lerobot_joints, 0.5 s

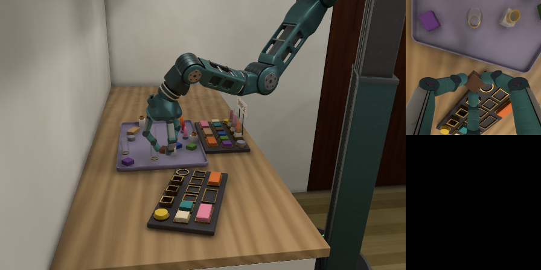R joints -51 36 75 -24 -78 -144, 456 391 85, 0 -1 -100, -98 -22 0, 28, tips 0 -20 152, 20 12 152, -20 12 152. Torso joints 662. Base. Camera 90 1280 510, 25 -89 -37, -96 -28 2
{"j1.pos": -51.0, "j2.pos": 35.6, "j3.pos": 74.5, "j4.pos": -24.4, "j5.pos": -77.8, "j6.pos": -143.6, "grip.pos": 19, "thumb_x.pos": 0.0, "thumb_y.pos": -20.0, "thumb_z.pos": 151.7, "index_x.pos": 20.2, "index_y.pos": 11.7, "index_z.pos": 151.8, "middle_x.pos": -20.3, "middle_y.pos": 11.7, "middle_z.pos": 151.6, "t1.pos": 661.7, "forward.pos": 0.0, "left.pos": 0.0, "turn_left.pos": 0.0}

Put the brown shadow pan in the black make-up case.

{"j1.pos": -64.9, "j2.pos": 42.0, "j3.pos": 59.5, "j4.pos": -29.1, "j5.pos": -73.6, "j6.pos": -132.0, "grip.pos": 9, "thumb_x.pos": 0.0, "thumb_y.pos": -10.6, "thumb_z.pos": 147.6, "index_x.pos": 8.0, "index_y.pos": 4.1, "index_z.pos": 146.3, "middle_x.pos": -8.2, "middle_y.pos": 4.2, "middle_z.pos": 146.1, "t1.pos": 661.7, "forward.pos": 0.1, "left.pos": 0.0, "turn_left.pos": 0.0}
